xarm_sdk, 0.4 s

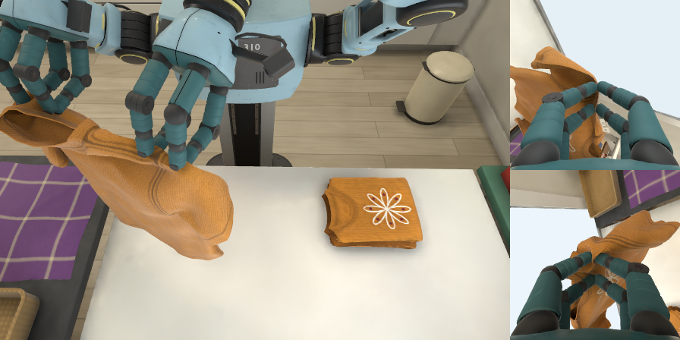R 435 -215 466, 67 -23 -71, -66 26 -71, 0, tips 19 -9 129, 19 6 127, -19 5 128, -19 -5 128. L 531 -35 495, 77 -32 -55, 50 -21 84, 0, tips 19 10 129, 19 -5 127, -19 -7 128, -19 8 129. Base. Camera 715 58 749, -54 -2 -84, -2 100 -1
right.set_servo_cartesian([435.3, -214.6, 465.5, -134.9, 1.3, -109.9])
right.set_gripper_position(0)
right.move_thumb(18.6, -9.4, 128.8)
right.move_index(18.6, 5.9, 127.5)
right.move_middle(-18.6, 4.9, 127.8)
right.move_ring(-18.6, -5.1, 127.9)
left.set_servo_cartesian([530.9, -35.0, 494.9, 123.1, -0.2, 67.2])
left.set_gripper_position(0)
left.move_thumb(19.1, 9.7, 128.9)
left.move_index(18.6, -4.6, 127.3)
left.move_middle(-18.6, -6.7, 128.5)
left.move_ring(-18.6, 7.9, 128.8)
base.move(0.0, 0.0, 0.0)

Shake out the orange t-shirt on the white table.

right.set_servo_cartesian([409.7, -237.7, 453.9, -141.2, 0.5, -122.5])
right.move_thumb(18.7, 9.2, 118.9)
right.move_index(18.6, -17.8, 113.0)
right.move_middle(-18.6, -19.0, 112.4)
right.move_ring(-18.6, 19.0, 112.5)
left.set_servo_cartesian([545.9, -89.8, 483.0, 121.4, -0.2, 52.4])
left.move_thumb(18.6, -7.4, 119.6)
left.move_index(18.6, 19.0, 111.8)
left.move_middle(-18.6, 19.7, 111.4)
left.move_ring(-18.6, -19.3, 111.3)
